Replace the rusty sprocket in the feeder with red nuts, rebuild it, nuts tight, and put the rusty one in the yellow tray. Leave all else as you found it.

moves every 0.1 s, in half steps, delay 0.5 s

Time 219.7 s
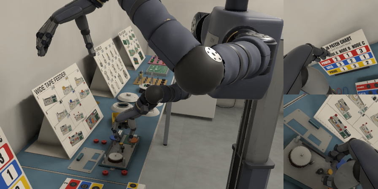C520 R492655545500600500401500517033t515519626i522578628m505555617r490540565l479539559e555622611 L458547450500600500599500511096t515512623i521394624m504394625r487393622l472396602e531541404

hold
hold
hold
hold
R495500489t500508501i500498500
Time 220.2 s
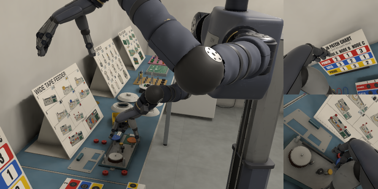C520 R492655545500600500401500517070t515488623i516601625m506544575r490540566l479539559e555622611 L458547450500600500599500511096t515512623i521394624m504394625r487393622l472396602e531541404

R489500474500496500500t500516501i500489500
R482500459500494500500t500516499
R477502448500494500500t499513494e468506459
R477514448500494500500t499511487i499493489
R479528456498494501500t499504494i499492488
R489536474498494501500t500503494i500496492
R498536492500494500500t500502495i500497493
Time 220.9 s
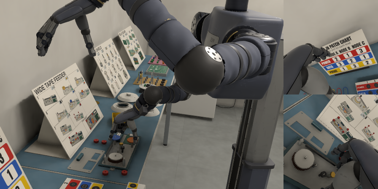C520 R490655540500600500401500514051t516501624i516591626m506544574r490540566l479539559e552623607 L458547451500600500599500511096t515512623i521394624m504394625r487393622l472396602e531541404

R502524499t501507494i501498501m500500499
Rt500502496i500498496m500499500
Rt500504499i500497500m500500499
Rt500506500i501492498m500500497r500500497l500500497
Rt500498500i500501498m500500501r500500501l501500500
